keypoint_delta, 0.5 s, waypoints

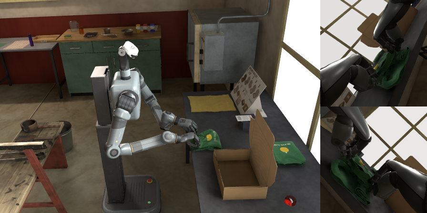R 194 1166 1578, 62 78 -1, 77 -61 21, 0, tips 16 34 123, 24 50 125, 6 48 125, -13 48 121. L 190 1159 1701, 62 78 -1, -69 55 47, 0, tips 16 -38 123, 24 -50 124, 6 -48 125, -13 -48 121. Base. Camera 1210, -2 48 87, 100 4 0

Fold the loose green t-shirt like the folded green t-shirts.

R494507499t505534484i498481491m500489494r500500500 L495506500498503502504498498t506470485i499518491m500511494r500500500 B500500500
